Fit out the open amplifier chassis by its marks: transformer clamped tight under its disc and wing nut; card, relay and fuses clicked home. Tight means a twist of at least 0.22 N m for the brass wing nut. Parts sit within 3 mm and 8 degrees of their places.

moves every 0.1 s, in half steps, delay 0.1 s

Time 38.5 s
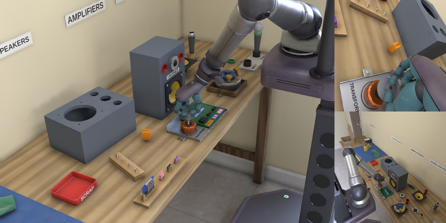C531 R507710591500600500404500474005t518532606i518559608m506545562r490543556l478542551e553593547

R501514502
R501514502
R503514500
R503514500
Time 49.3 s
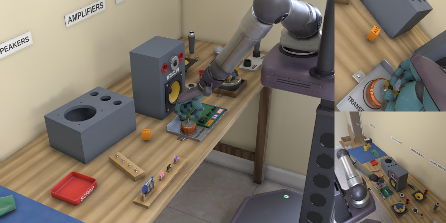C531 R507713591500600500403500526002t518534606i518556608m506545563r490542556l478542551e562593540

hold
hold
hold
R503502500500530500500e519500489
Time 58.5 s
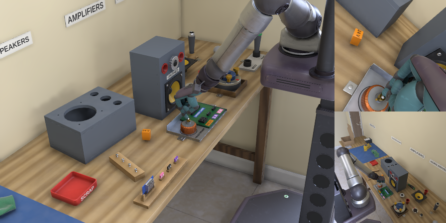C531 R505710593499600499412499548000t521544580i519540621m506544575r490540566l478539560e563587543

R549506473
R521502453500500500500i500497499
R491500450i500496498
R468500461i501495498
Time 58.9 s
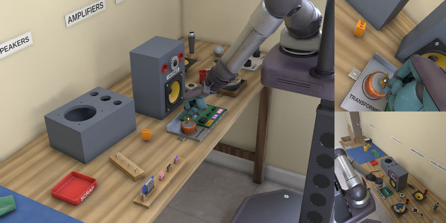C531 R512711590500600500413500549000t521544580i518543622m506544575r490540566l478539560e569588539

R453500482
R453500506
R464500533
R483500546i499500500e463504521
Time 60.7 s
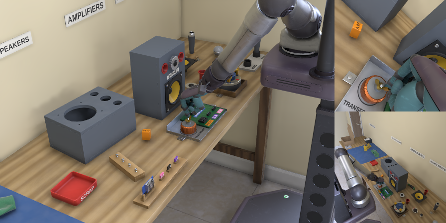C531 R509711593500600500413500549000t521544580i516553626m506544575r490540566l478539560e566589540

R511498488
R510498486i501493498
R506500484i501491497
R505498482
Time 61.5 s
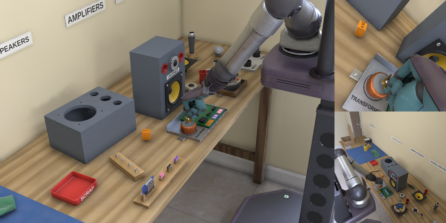C531 R511711590500600500413500549000t521544580i517547624m506544575r490540566l478539560e570589538

R491498484i501494497
R489500488i500498499
R488500489i500498499
R487500492i499503501
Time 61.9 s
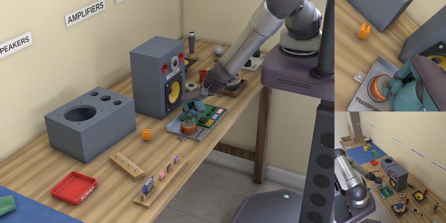C531 R510711588500600500413500549000t521544580i519540621m506544575r490540566l478539560e570588538

R487500495i499504501
R486498498i499505502
R486500500i499506502
R485500503
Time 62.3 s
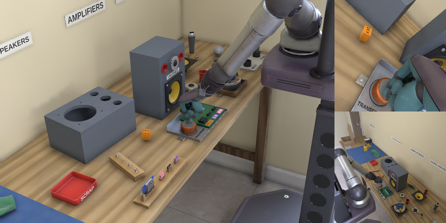C531 R508711587500600500413500549000t521544580i519540621m506544575r490540566l478539560e570588539

R485500506i499505502
R487500509i499504502
R488500511
R490500514i499504502
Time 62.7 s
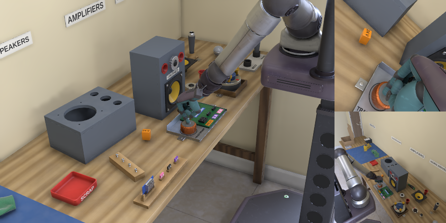C531 R506711587500600500412500548000t521544580i519540621m506544575r490540566l478539560e568588540

R492500516
R494500516i499505502
R497500517
R498500518
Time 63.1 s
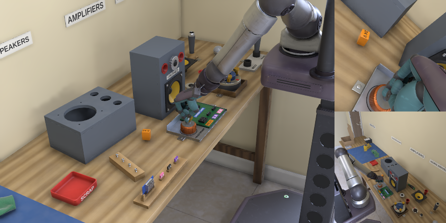C531 R504711589500600500412500548000t521544580i519538620m506544575r490540566l478539560e566588541

R502500520
R505500521
R509500523
R500500503i498508504
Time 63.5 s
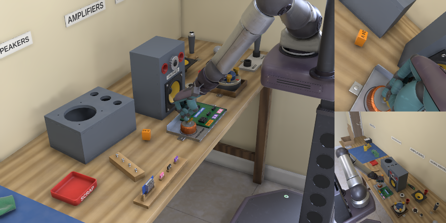C531 R504711590500600500412500548000t521544580i519536619m506544575r490540566l478539560e564588542

hold
hold
hold
R500500503
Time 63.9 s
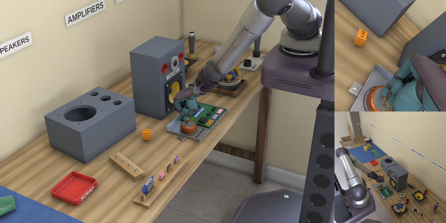C531 R504711590500600500413500548000t521544580i519537619m506544575r490540566l478539560e564588542

hold
R501500502
R505500494
R510494486
R508478487
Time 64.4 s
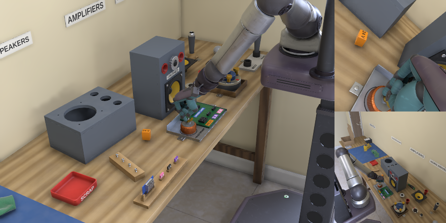C531 R504711589500600500413500548000t521544580i518543622m506544575r490540566l478539560e565588541

R505466497i499503502
R500462510i499503502
R497470517i499503501
R498480514
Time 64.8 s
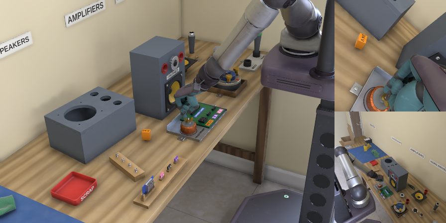C531 R504706589500600500413500549000t521544580i517547624m506544575r490540566l478539560e567584543

hold
Ri500502501
Ri500502501
hold
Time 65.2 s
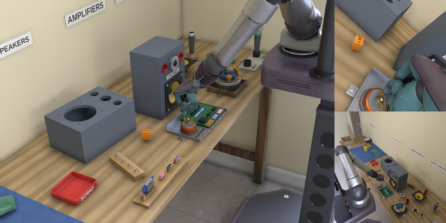C531 R504704590500600500413500548000t521544580i518546624m506544575r490540566l478539560e567581545

R501500502
Rt500501505i499507502
Rt498495525i497524505
Rt496473542i497543503
Rt495449537i499549498l501500500
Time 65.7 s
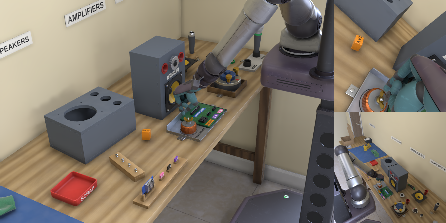C531 R504704590500600500413500548000t521544588i517555627m506544575r490540566l478539560e567581545

Rt496451519i500536495
Rt498467501
Rt499487497
hold
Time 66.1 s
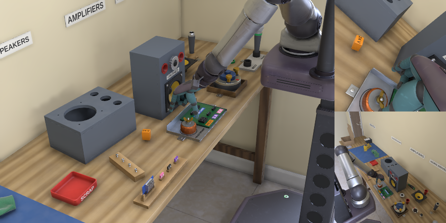C531 R504704590500600500413500548065t515493625i515603625m506544575r490540566l478539560e567581545

hold
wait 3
R503498500500488500500t500514501i500491501
R504498502500474500500t500517501i500488501
R506500501500464500500t500515501i500488501
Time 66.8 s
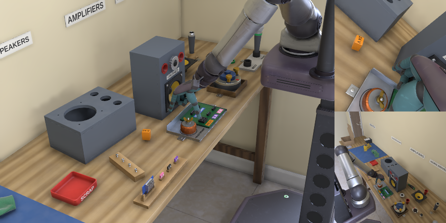C531 R504704590500600500412500547067t515491624i515602625m506544575r490540566l478539560e567581545

R507500503500460500500t500512500i500495499
R506500501498460501500t500514500i500493499
R506500501498460501500t500513500i500491499e478502513
R506500501498460501500t500511500i500490500
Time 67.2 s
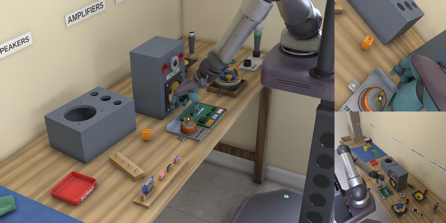C531 R504705590500600500404500527041t515510624i515589626m506544575r490540566l478539560e563580548

R506500501500460500500t500509500i500488500
R506500501500460500500t500508500i500488500
R506500501500462500500t500508500i500488500
R507500503500462500500t500500499i500497500
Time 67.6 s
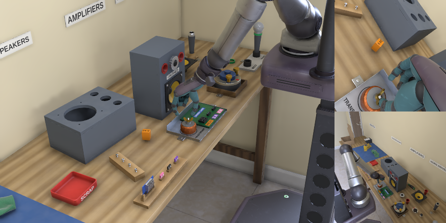C531 R505705590500600500400500502019t515524624i515573626m506543575r490540566l478539560e558581552

R506500501500460500500t501507498i501492498m500500498r500500498l501501499
R507500503500460500500t500501499i500497499m500500499r500500499l500501500e473508517
R506500501498460501500t501508499i501491498m500500498r500500499l500501499
R507500500498460501500t501511497i501488497m500500497r500500497l500500497
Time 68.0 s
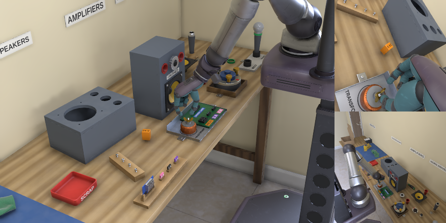C531 R505705590500600501402500479011t515529623i516566624m506543573r490540565l479539559e554582555

R506498501498460501500t501513496i501486496l501500497
R506498501500460500500t500496501i499505501m500500502r500500502l501500501e475510517
R506500501500460500500t499498502i499502502m500500502r500500502l500500501
R506500501499460498500t499490504i498510504m500500502r500500502l500500502
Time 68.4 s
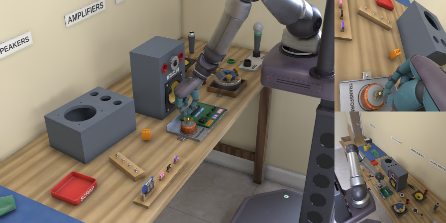C531 R506705590499600500408500460000t516539621i517555622m506543571r490540563l479539557e550583557

R506502501499462498500i499505502m500500501r500500501l500500501
R506504501500464500500e479516512
R506508501500468500500m500500501
R506516501500476500500t500499500
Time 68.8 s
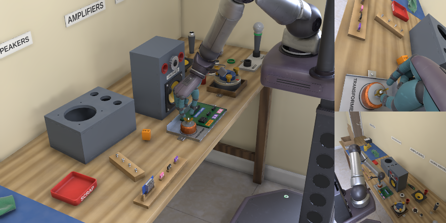C531 R507705590500600500419500441010t515529625i515565626m506543574r490540566l479539559e546585560

R504522502500484500500
R503522500
R503520500t500506500i501494500
R503514500
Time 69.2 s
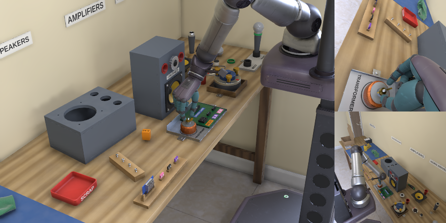C531 R507709590500600500427500432011t515529624i515565626m506543574r490540566l479539559e543589560

R503508500i500494500
Rt500505500i500494500
R503500500498504501500t500500499i500494500
R503500500498528501500t501504498i501495498e512496486
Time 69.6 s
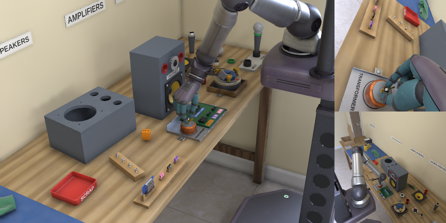C531 R507711590500600500427500432003t515534625i516559626m506543574r490540566l479539559e542590561

R503500500500554500500t501511496i502489495m500500497r500500498l500500498
R503500500500576500500t502518494i503484493r500500497
R503498500500584500500t502518494m500500497l501500497e550480457
R504498502500588500500t504516495i502488495m500500497r500500497
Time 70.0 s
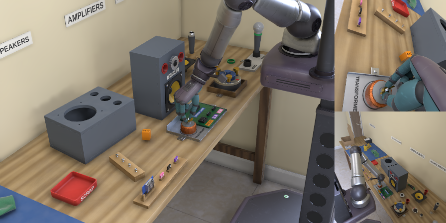C531 R507711590500600500413500451001t513534624i516557625m506544572r490540564l478539558e545589558

R504498502500588500500t505510498i501493498m500500497r500500497l501501498
R502498503500590500500t506509498i500494498m500500497l501501498
R502500503500590500500t508511497i501493497m500500497r500500497l500500498
R502500503502590499500t509513496i501491496m500500497l500500498
